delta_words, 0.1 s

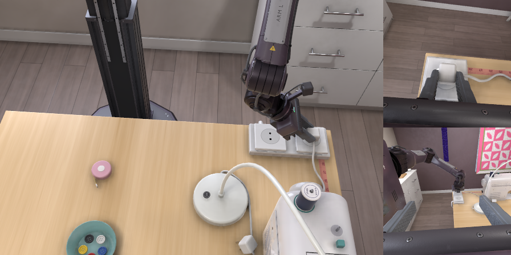R -380 470 691, 99 15 -3, -3 -2 -100, 110. L 322 837 576, 72 69 -6, -6 -2 -100, 29. Camera 895, 1 82 58, 100 -1 0

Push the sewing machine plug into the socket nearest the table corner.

R right 6 near 6 tipaway 0 L right 4 down 4 near 5 tipaway 1 tipleft 1 close 29
